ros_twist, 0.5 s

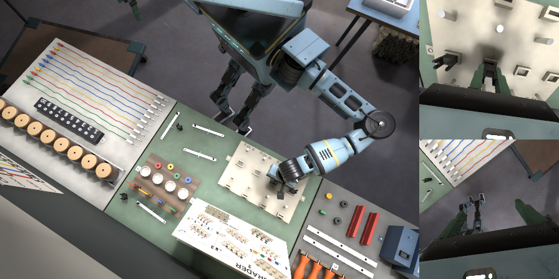R 362 -338 381, 0 0 -100, 0 -100 0, 110. L 312 517 50, 2 2 -100, 32 -95 -1, 24. Base. Camera 627 446 1107, -20 -23 -95, -76 66 0

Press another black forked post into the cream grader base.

right_twist: {linear: {x: 0.000, y: 0.000, z: 0.000}, angular: {x: 0.00, y: 0.00, z: 0.00}}
right_gripper: {position: 0.110}
left_twist: {linear: {x: 0.001, y: 0.000, z: -0.022}, angular: {x: 0.00, y: 0.00, z: 0.00}}
left_gripper: {position: 0.000}
cmd_vel: {linear: {x: 0.000, y: 0.000}, angular: {z: 0.000}}
